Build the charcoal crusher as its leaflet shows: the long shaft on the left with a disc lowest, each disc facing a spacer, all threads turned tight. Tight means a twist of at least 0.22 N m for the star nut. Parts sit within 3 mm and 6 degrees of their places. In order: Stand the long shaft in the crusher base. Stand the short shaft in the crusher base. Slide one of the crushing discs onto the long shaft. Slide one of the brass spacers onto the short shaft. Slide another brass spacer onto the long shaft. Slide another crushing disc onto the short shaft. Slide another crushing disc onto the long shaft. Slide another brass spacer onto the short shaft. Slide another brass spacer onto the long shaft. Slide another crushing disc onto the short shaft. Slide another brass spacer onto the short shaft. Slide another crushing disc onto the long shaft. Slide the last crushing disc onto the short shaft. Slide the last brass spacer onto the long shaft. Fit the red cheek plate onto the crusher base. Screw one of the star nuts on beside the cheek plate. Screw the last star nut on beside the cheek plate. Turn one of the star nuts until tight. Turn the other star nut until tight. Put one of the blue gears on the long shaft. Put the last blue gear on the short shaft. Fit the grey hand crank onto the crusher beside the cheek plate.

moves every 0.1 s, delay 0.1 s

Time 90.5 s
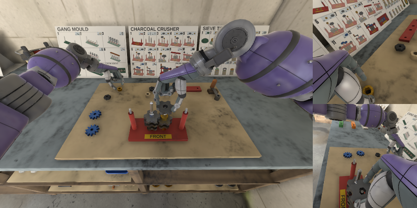C546 R507564311483594469413501550024t516520624i516573625m507545563r490543556e598544281 L448591376528594480443499418021t515478624i515428625m507457574r490460566e422542294 E500545

R500515500 L500509500t500489500i500511500
R500513500 L501505500t500497500i500503500
R500511500 Lt501494498i501506498m500500498r500500498
R500506500 Lt501489497i502510497m500500497r500500497
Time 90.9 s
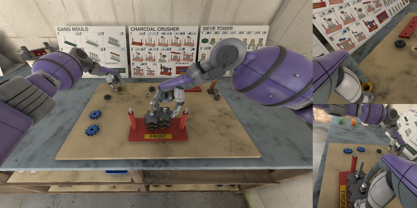C546 R507571311483594469413501550024t516520624i516573625m507545563r490543556e598547279 L448594376528594480443500418012t515472625i515434626m507457574r490460566e423544294 E500545

L499500500t501489497m500500497
R500500500 Lt501489497i501510497m500500497r500500497
L500498500t501489497i501511497m500500497r500500497
L500491500m500500497
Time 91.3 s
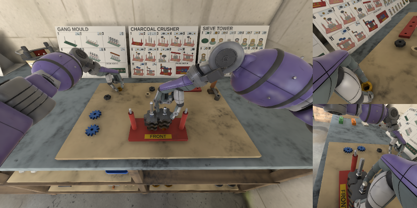C546 R507572311483594469413501550024t516520624i516573625m507545563r490543556e599548279 L448594376528594480443500418010t515471624i516435625m507456570r490460562e423544294 E500545

L500484500m500500497r500500497
L500481500
L500484500m500500497r500499497
L500490500
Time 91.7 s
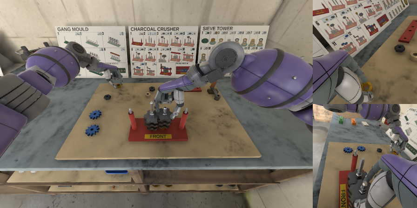C546 R507572311483594469413501550024t516520624i516573625m507545563r490543556e599548279 L448588376528594480443500418010t515471624i515435625m507456567r490460559e421542294 E500545

Lm500500497
Lm500499498r500499499
hold
Rt501509499i500492499 L500498500
Rt500503500i500497500 L502486498
